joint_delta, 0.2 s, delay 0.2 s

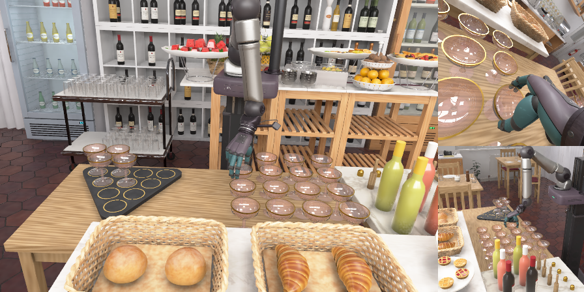R joints -7 60 11 118 44 -41 -14, 475 70 96, 0 0 -100, 94 -35 0, 77, tips 15 0 124, 24 92 125, 6 92 125, -10 40 65, -22 39 59. Torso joints 816. Base. Camera 1530 151 639, -91 -14 -39, -17 98 4

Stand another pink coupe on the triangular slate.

R508484497507497510495484t501523500i499488500m500490499r500500496l501500496
